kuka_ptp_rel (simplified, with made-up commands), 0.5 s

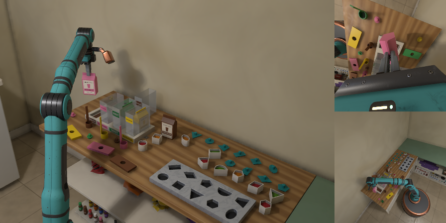R joints -55 17 62 0 101 95, 485 615 269, 0 0 -100, 63 77 0, 6. Base. Camera -104 -1220 1103, 45 74 -50, 86 -51 2

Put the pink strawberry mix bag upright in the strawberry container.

PTP_REL {A1 7.58, A2 -1.18, A3 -4.29, A4 0.22, A5 5.34, A6 -43.00}
GRIP(5.7)
